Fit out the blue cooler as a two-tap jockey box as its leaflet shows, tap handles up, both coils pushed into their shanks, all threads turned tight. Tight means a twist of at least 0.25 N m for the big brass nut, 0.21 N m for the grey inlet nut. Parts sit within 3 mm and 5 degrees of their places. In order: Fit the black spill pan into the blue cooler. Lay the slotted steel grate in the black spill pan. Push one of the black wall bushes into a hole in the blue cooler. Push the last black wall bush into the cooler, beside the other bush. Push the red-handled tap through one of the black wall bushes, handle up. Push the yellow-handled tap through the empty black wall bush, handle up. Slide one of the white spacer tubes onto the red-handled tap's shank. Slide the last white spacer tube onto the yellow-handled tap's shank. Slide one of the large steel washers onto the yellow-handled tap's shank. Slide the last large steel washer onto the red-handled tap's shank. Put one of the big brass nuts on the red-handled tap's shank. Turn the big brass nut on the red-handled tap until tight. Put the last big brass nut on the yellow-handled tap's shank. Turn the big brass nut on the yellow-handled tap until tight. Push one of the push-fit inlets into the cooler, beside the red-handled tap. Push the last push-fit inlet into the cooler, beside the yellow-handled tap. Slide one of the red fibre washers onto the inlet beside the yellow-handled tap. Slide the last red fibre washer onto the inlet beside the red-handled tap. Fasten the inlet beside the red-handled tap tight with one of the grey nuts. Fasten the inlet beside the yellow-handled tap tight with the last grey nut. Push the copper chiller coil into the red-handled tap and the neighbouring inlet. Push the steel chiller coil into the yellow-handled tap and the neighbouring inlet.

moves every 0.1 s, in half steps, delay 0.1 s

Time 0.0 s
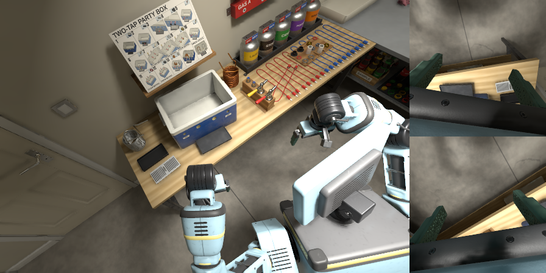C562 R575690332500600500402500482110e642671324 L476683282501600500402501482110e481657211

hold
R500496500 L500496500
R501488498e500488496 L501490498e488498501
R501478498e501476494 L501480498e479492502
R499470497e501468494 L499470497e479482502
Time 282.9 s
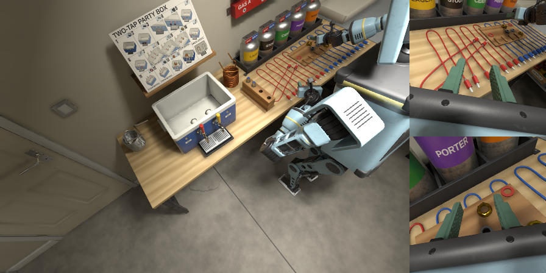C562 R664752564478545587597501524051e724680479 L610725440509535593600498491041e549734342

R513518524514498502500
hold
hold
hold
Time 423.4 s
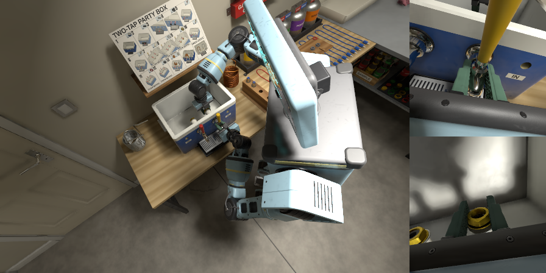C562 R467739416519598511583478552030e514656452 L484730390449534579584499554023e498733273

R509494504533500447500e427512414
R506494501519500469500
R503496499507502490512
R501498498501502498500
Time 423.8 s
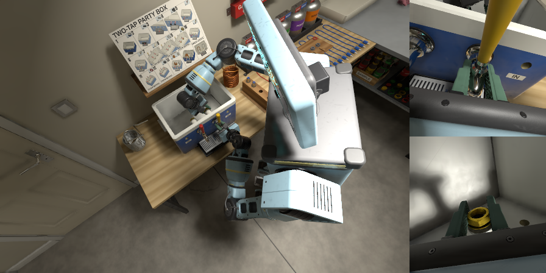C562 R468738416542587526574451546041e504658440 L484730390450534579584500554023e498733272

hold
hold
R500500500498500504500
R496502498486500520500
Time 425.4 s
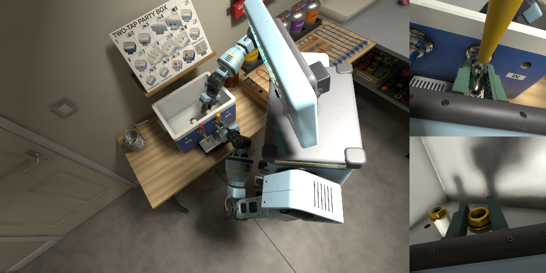C562 R463738413458587473574550545030e544664471 L484730390449534579584500554023e498733273

R507504503525500459500
R510506507535500443500
R512504508541502435500e386464428
R514500508544502432500
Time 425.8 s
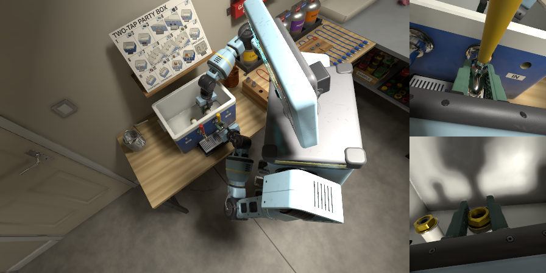C562 R465739415500600499585500553030e525658461 L484730390449534579584500554023e498733273

R514496508544502432500
R513494506540502437500
R511494505533500447500
R506496501519500469500
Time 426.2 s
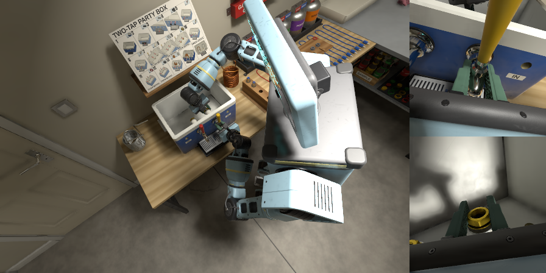C562 R468738416538590523576455548030e506658442 L484730390449534579584499554023e498733273

R503496499
hold
hold
R501498498499500497512
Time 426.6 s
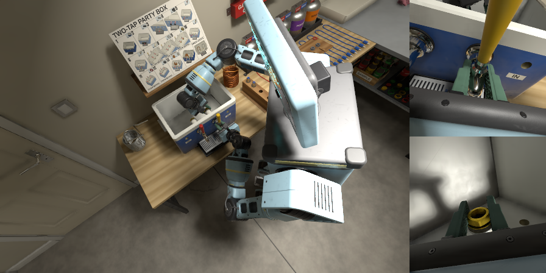C562 R468738416542587526574451546031e504658440 L484730390449534579584499554023e498733272

hold
hold
hold
R498502499492500512500
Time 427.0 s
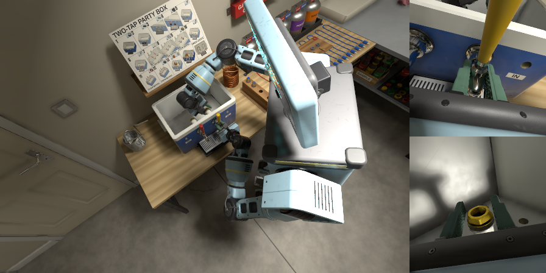C562 R468738416542587525574451547042e504658440 L484730390450534579584500554023e498732272

R495504498481500531500e540482551
R491506496469500549500
R489506495462500560500
R487502494457500566500
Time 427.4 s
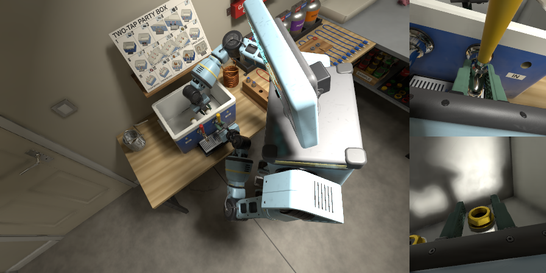C562 R466739415512599507584486553042e517656454 L484730390450534579584500554023e498732272

R484498491456500568500
R487498490459500565500e609526570
R490496493465500557500
R494496495475500541460
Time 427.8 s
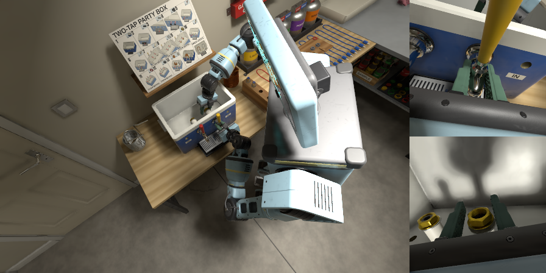C562 R464738413466592478578540549042e539661469 L484730390450534579584500554023e498733273

R496496498486500520460
R498500499496500505462
hold
R502502501507500490500
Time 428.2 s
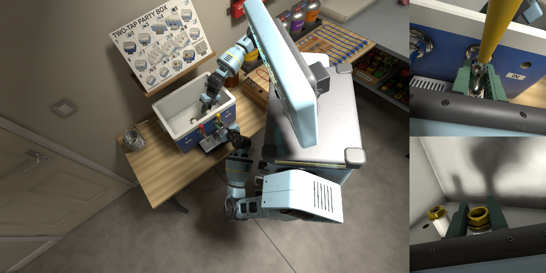C562 R463738413459587474574549546030e543663471 L484730390450534579584500554023e498733273

R505504504519500469500
R508506506531500451500
R512506508539500439500
R513502510543502434500
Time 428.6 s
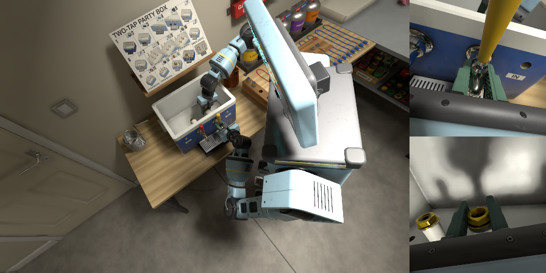C562 R465739414489599492584514553030e528658463 L484730390449534579584499554023e498733273

R513500510545502430500e386478404
R512496508543500434500
R510494507537500442500
R509494504525502459500
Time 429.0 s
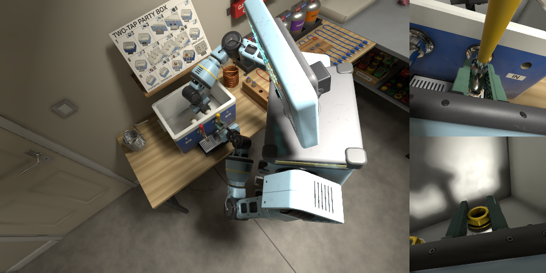C562 R468738416539589524575454548030e507657443 L484730390449534579584499554023e498733273

R504496502513502482500
R500498500504500495512
hold
hold
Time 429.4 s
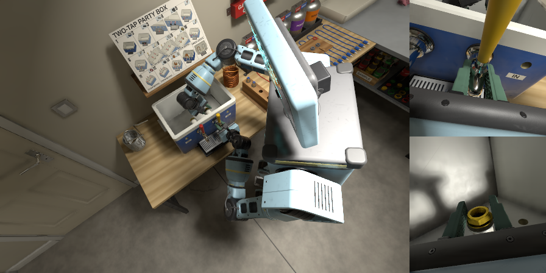C562 R468738416543586527573450546042e503658439 L484730390450534579584500554023e498732272

hold
R498502499492500512500
R495504498480500530500
R493504497469500549500
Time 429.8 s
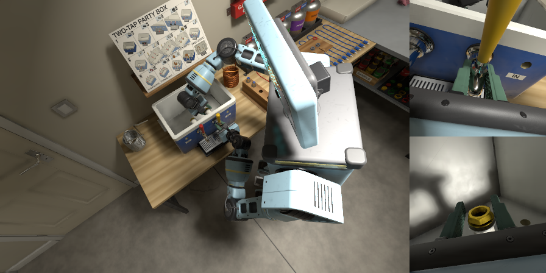C562 R468738416534592521578460549042e507657444 L484730390450534579584499554023e498732272

R489504495461500561500e589490594
R486504492457500566500
R484500491456500568500
R486496492457500564500
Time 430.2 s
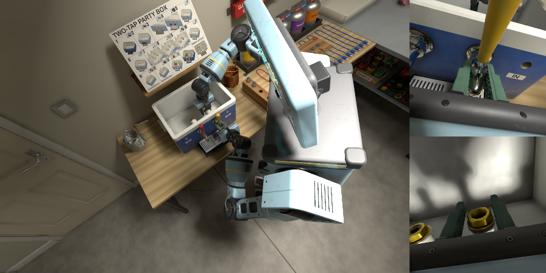C562 R464739414481597488583522552042e528658463 L484730390450534579584500554023e498733272

R488494492463500558500
R492496494472500542460
R497498497486500520460
R499500497498500505462
